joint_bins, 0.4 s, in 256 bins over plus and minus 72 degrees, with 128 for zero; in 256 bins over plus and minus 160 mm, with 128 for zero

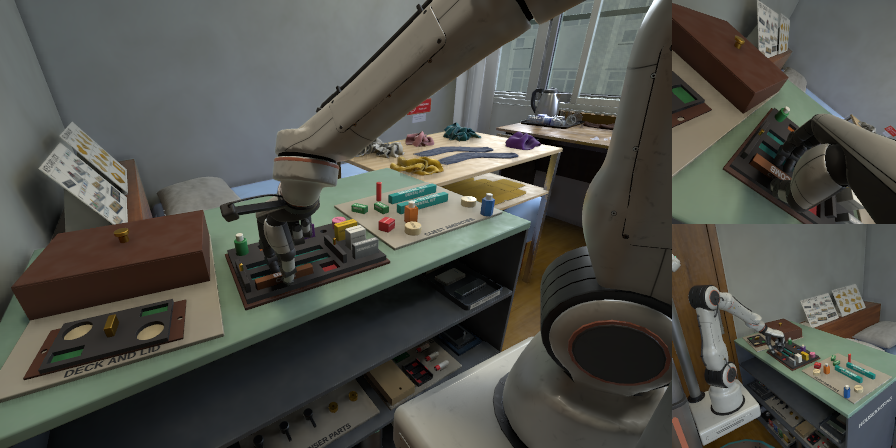R joints -36 -4 132 -60 34 67, 495 229 42, 3 -2 -100, 100 1 3, 21, tips 21 45 176, 34 88 178, 9 88 179, -14 60 82, -31 58 74. Torso joints 413. Base. Camera -72 372 419, 81 -38 -44, -44 -90 -5

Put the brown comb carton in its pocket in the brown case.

128 126 127 131 130 123 50 128 127 128 128 128 128 128 128 128 128 127 133 128 127 131 128 128 128 128
